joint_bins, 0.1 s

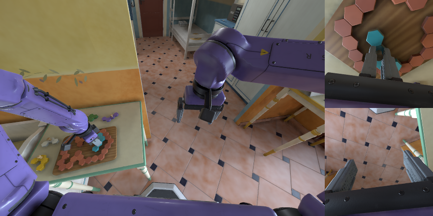R joints 146 38 70 118 102 105 -142, 346 -93 313, 0 0 -100, 0 100 0, 94. L joints 153 11 -22 131 7 -23 -55, 349 374 45, 0 0 -100, 57 82 0, 15. Torso joints 705. Base. Camera 127 4 617, 65 4 -76, 6 -100 0

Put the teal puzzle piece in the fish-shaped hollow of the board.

128 128 128 128 128 128 128 255 128 128 128 128 128 128 128 0 128 128 128 128
